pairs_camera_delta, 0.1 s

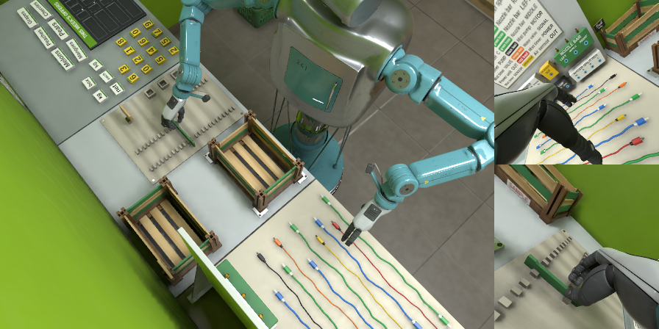R -265 -156 1603, 0 38 92, -75 61 -25, 14, tips 15 32 125, 24 61 125, 6 62 125. L 329 182 1286, 0 38 92, 63 -71 30, 96, tips 15 12 123, 21 -106 124, 4 -106 125. Base. Camera 1476, 0 -38 -92

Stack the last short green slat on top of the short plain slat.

R: position x=+0 y=+3 z=+8 rotation rx=+0.3 ry=-0.4 rz=+0.2 grip=-1 thumb thumb_x=+0 thumb_y=+0 thumb_z=+0 index index_x=+0 index_y=+1 index_z=+0 middle middle_x=+0 middle_y=+0 middle_z=+0
